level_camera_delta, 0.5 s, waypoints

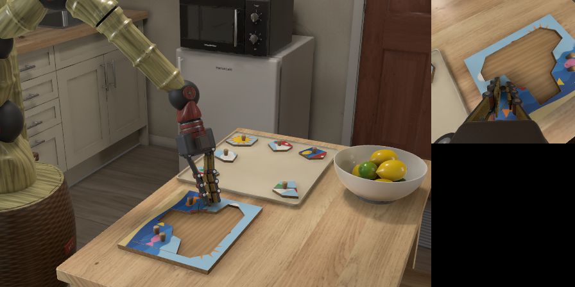R -17 702 1335, 24 90 -35, -82 0 -57, 13. Base. Camera 743, 0 38 92, 100 0 0

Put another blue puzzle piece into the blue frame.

R499500501500501501513 B500500500
